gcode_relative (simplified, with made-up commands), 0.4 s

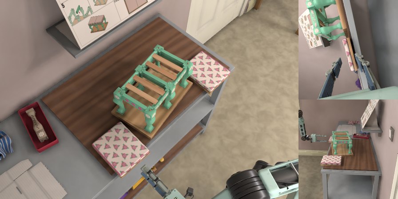R 566 315 816, 98 -20 -1, -1 -1 -100, 53. Base. Camera 373 614 1966, 28 -44 -85, -82 -57 2

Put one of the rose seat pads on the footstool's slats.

G91 G1 X11.6 Y0.0 Z-5.8 A0.1 B-0.6 C0.1 S52.9
